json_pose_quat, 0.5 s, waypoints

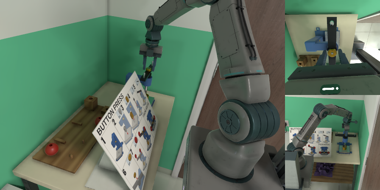R 425 -421 231, -1 -1 -100, -100 -8 1, 38. Base. Camera 256 433 594, 18 -83 -52, -96 -27 11
{"arm": {"position": [0.425, -0.421, 0.231], "rotation": [0.005, 0.734, -0.679, 0.002], "gripper": 0.038}, "base": [0.000, 0.000, 0.000]}

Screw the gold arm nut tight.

{"arm": {"rotation": [0.004, 0.987, -0.163, -0.002]}}
